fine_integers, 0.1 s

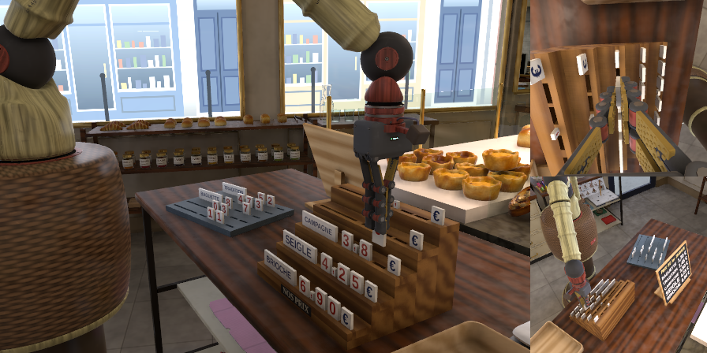R 490 -515 188, 1 1 -100, -99 12 -1, 5. Base. Camera -116 -1021 473, 56 79 -25, 81 -58 -2
48997,-51473,18840,-20728,23486,-2,510,0,0,0

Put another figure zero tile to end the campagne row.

49043,-51780,16204,-20758,23513,-131,0,21,-9,-1
